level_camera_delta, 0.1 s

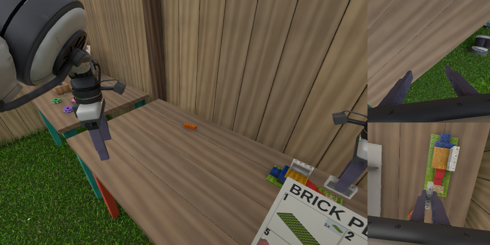R 457 425 316, 0 100 -1, 69 0 73, 14. L -252 373 422, 0 100 0, 28 0 -96, 86. Base. Camera 551, 0 56 83, 100 0 0

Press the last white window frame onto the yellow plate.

R463504536501500500486 L500500500500500500500 B500500500
